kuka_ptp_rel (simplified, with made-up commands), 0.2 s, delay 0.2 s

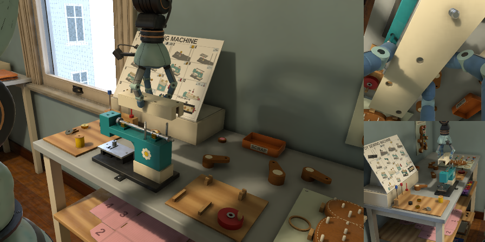R joints -7 12 109 -2 51 8, 425 53 208, 0 0 -100, 100 1 0, 53, tips 0 -43 147, 23 20 144, -23 20 144. Torso joints 271. Base. Camera -125 -429 435, 76 53 -37, 58 -81 5

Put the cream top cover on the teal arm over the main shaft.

PTP_REL {A1 -0.33, A2 -0.18, A3 1.05, A4 -0.10, A5 -0.91, A6 0.41}
GRIP(37.9)
